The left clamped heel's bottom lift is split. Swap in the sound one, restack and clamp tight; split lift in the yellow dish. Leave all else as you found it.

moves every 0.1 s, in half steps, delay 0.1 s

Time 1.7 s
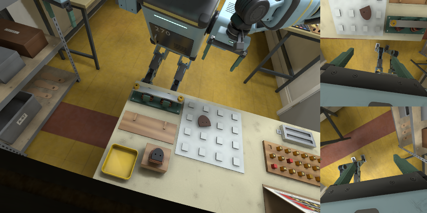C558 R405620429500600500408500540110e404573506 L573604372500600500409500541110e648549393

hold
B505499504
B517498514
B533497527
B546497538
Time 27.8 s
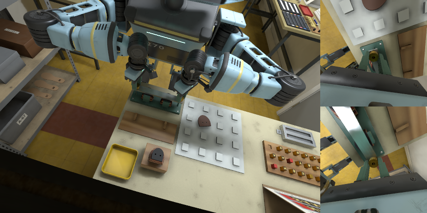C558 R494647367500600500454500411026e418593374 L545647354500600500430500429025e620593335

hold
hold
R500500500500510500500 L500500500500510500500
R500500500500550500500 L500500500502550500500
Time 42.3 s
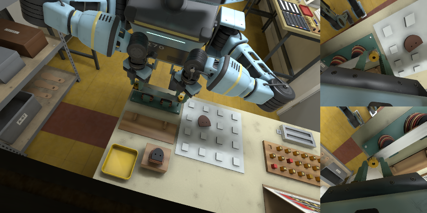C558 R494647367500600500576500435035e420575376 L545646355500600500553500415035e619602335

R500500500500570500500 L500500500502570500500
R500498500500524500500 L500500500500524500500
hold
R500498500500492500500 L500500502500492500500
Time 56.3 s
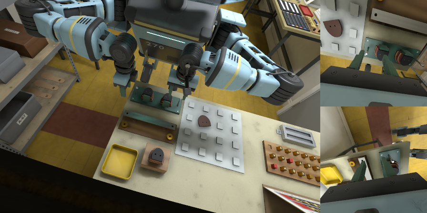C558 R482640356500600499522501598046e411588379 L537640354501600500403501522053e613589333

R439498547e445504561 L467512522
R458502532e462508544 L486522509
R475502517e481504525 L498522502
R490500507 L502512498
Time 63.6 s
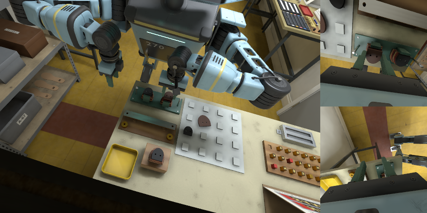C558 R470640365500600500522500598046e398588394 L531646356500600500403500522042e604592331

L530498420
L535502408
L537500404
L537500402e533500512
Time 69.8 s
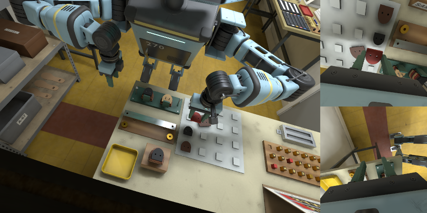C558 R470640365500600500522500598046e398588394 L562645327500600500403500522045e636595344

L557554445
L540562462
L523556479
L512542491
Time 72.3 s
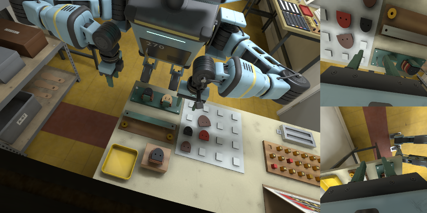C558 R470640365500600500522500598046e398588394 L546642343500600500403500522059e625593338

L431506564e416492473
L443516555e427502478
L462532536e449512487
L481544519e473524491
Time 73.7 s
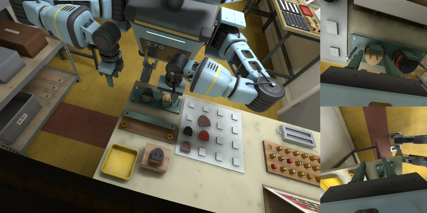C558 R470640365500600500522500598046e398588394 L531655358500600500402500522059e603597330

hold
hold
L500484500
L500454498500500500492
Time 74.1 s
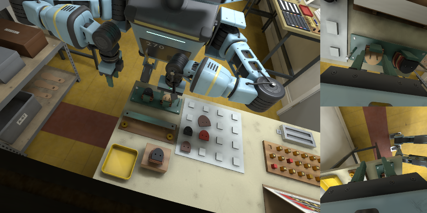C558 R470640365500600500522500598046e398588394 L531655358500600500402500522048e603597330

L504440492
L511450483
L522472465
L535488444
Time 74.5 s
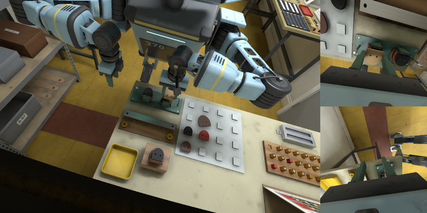C558 R470640365500600500522500598046e398588394 L532645356500600500403500522048e605592331

L544498433
L548502427
L550502423
L550500423
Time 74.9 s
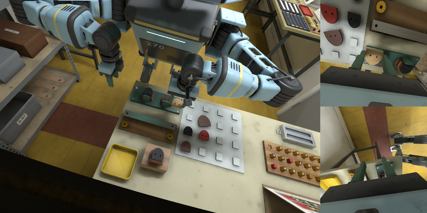C558 R470640365500600500522500598046e398588394 L541644342500600500403500522047e618593335

L550500423e541498520
L550500423
L550502423
L550508423
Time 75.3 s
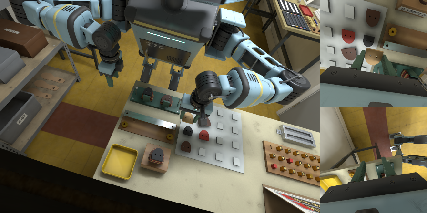C558 R470640365500600500522500598046e398588394 L552644325500600500403500522047e628594339

L550520423
L550532423
L546542429500500500500
L541546440
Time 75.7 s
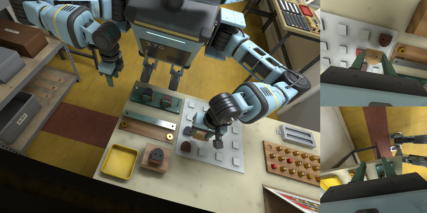C558 R470640365500600500522500598046e398588394 L563648308500600500403500522047e632597341

L530548454
L517546473e500512500
L505536490
L502522498
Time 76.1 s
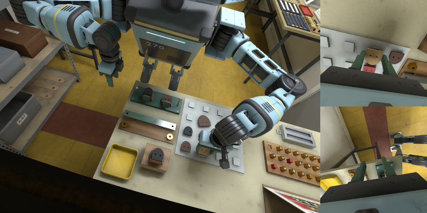C558 R470640365500600500522500598046e398588394 L569658298500600500402500522047e633601342

L500514500
hold
hold
L500502502500500500514
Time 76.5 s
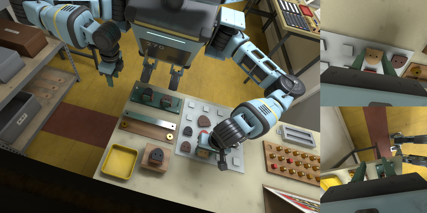C558 R470640365500600500522500598046e398588394 L570661297500600500402500522048e633602342

hold
hold
hold
L498496500
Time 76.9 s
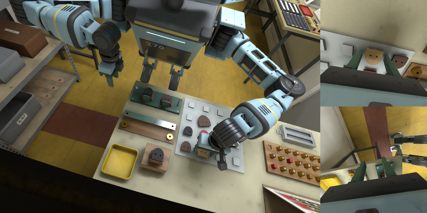C558 R470640365500600500522500598046e398588394 L570662297500600500402500522062e633602342

L498486500
L498472502
L491450513
L481432527
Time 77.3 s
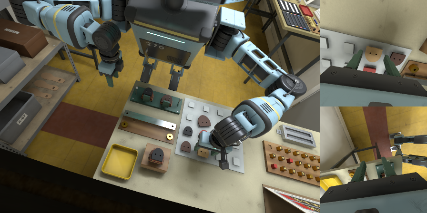C558 R470640365500600500522500598046e398588394 L569657298500600500402500522062e633601342

L467434552
L454448571e492470496
L446472581
L443490585
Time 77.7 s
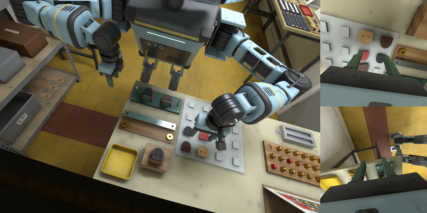C558 R470640365500600500522500598046e398588394 L561644310500600499403500522062e632596342

L443498589
L443500587
L443500587
L443500587e447490477
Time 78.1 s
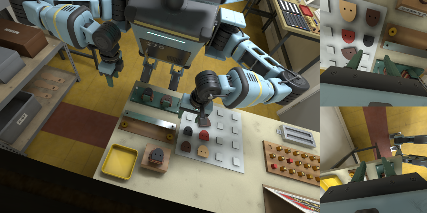C558 R470640365500600500522500598046e398588394 L549644330500600500403500522062e627594338

Re500498502 L443500587500500500500e441482479
L445500585
L446500579
L456506569
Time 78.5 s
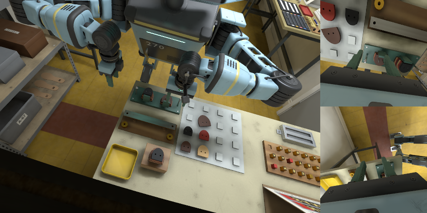C558 R470639365500600500522500598046e398588394 L536644349500600499403500522062e614591333

L470514544
L485530525
L495546510
L498552502
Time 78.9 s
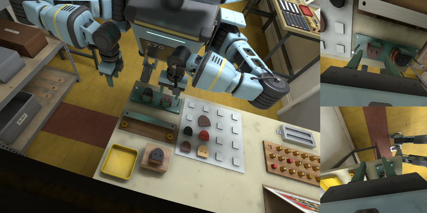C558 R470640365500600500522500598046e398588394 L531649358500600500402500522062e603593331

L500542500
L502526500
L500512500
hold
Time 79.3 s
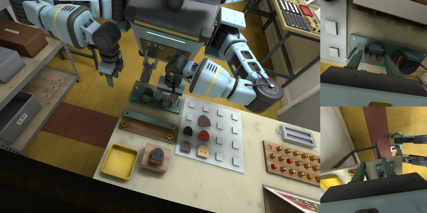C558 R470640365500600500522500598046e398588394 L531657358500600500402500522062e603598330

hold
hold
L500500500500500500484
hold
hold
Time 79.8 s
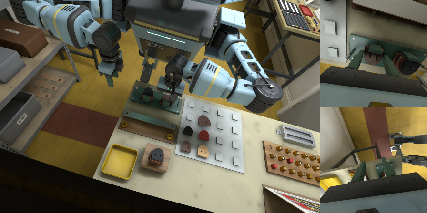C558 R470640365500600500522500598046e398588394 L531657358500600500402500522051e603599330

hold
L500494500
L500484500500500500492
L500468498
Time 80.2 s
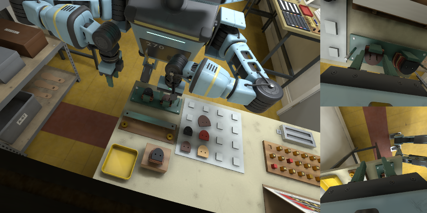C558 R470640365500600500522500598046e398588394 L531656358500600500402500522050e603599330

L500448498e504464502
L506438496e508456506
L517440487
L535456474
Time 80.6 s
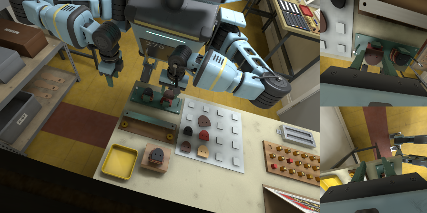C558 R470639365500600500522500598046e398588394 L532644357500600500403500522050e604592331

L556478459
L569490448
L577498442
L581500439
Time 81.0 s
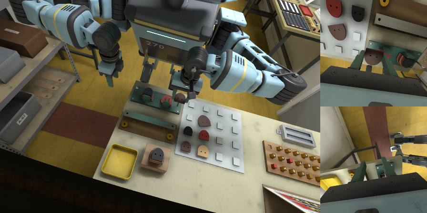C558 R470640365500600500522500598046e398587394 L544640347500600500403500522050e618590335

L581500439
L581506441
L579514442
L579524440500500500500
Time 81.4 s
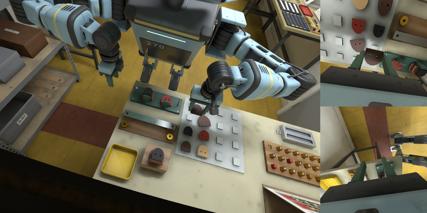C558 R470640365500600500522500598046e398587394 L562641334500600500403500522050e636594344

L579532440
L579540442
L581542441e536512536
L573542446500500500500e530508530
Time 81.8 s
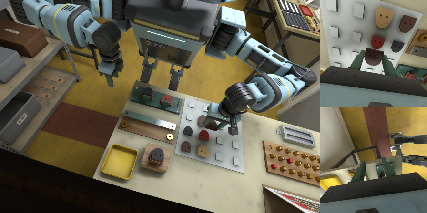C558 R470640365500600500522500598046e398587394 L579648321500600500403500522050e648598354

L560542455
L540540468
L523538483500500498500
L508532494
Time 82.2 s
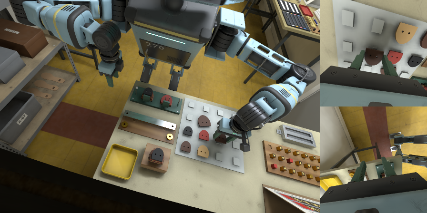C558 R470640365500600500522500598046e398588394 L591657312500600500403500522050e652601359

L502522500
L500510500
L500504500
hold
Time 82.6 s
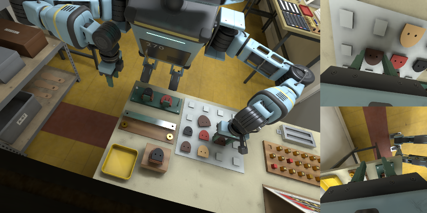C558 R470640365500600500522500598046e398588394 L592661311500600500403500522050e652602359

hold
L498502500500500500514
hold
hold
hold
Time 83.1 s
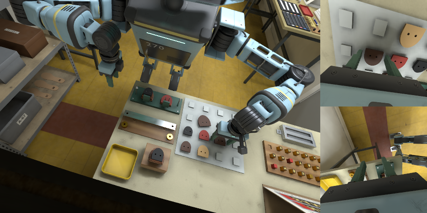C558 R470640365500600500522500598046e398588394 L591662311500600500403500522064e652603359

L500494500
L500484500
L494466504
L483444513
L463434528
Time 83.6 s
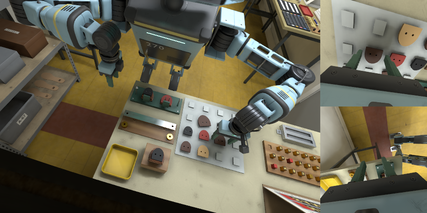C558 R470640365500600500522500598046e398588394 L591658312500600500402500522064e652602359

L442438543e483474481
L427456554
L417476561
L413492565
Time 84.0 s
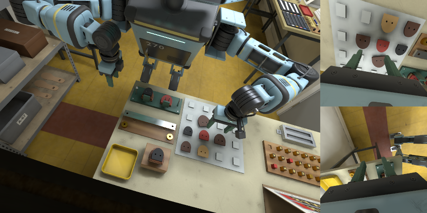C558 R470639365500600500522500598046e398588394 L580645320500600500403500522064e649597355

L413496563
L415500565e437488453
L415502565e433486454
L413500565e423490452
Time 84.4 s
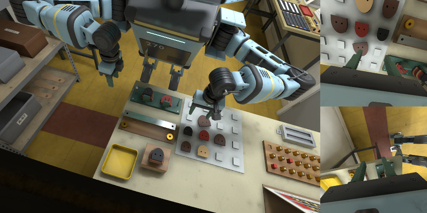C558 R470640365500600500522500598046e398588394 L561644335500600500403500522064e637595345

L413500563498500500500e411492453
L415500563e405490457
L419500559e404490465
L433502550e418494474
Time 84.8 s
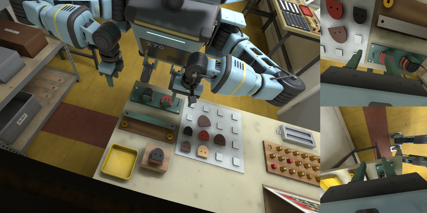C558 R470640365500600500522500598046e398588394 L542644349501600499403501522064e617593334

L452504535e441496485
L473516522e465506492
L488530509500500502500e486514497
L498546502
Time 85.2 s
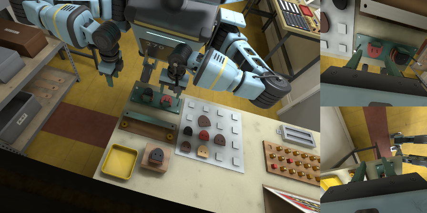C558 R470639365500600500522500598046e398588394 L531645358501600500403501522064e603592331

L502552498
L502550500
L502534500
L500518500
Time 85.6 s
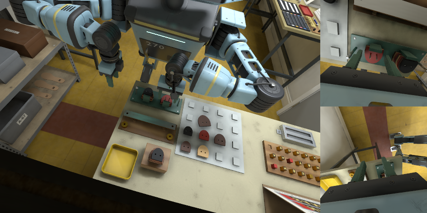C558 R470640365500600500522500598046e398588394 L531656358500600500403500522064e603598330

hold
hold
hold
L500500500500500500484
hold
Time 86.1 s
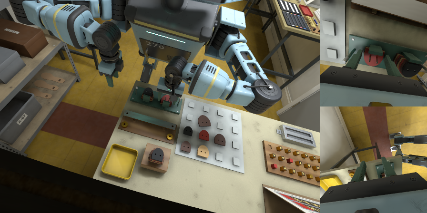C558 R470640365500600500522500598046e398588394 L531658358500600500403500522064e603600330

hold
hold
L500492500
L500480500500500500492
